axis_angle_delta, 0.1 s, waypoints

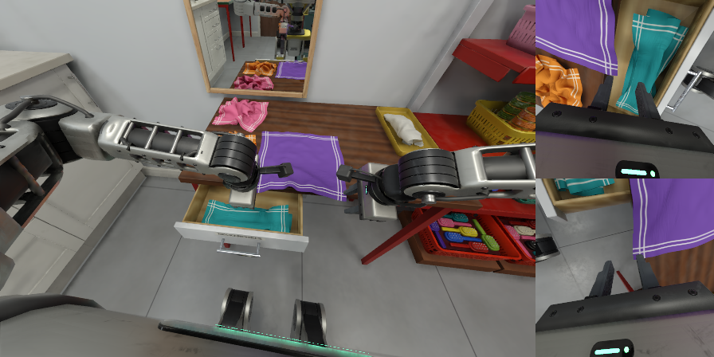R 391 -163 776, 35 15 -93, 93 4 36, 38. L 384 92 776, 36 1 -93, -93 -2 -36, 38. Base. Head 8 50. Camera 116 11 1164, 64 9 -77, 14 -99 0

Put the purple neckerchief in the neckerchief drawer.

right position: 0.0 0.0 -0.4; rotation: 0.36 -0.93 0.06 8.7; gripper: 4.3
left position: -0.2 0.2 -0.4; rotation: 0.02 -1.00 0.00 8.6; gripper: 4.3
base: -0.1 0.0 0.0
head: -0.8 -0.1
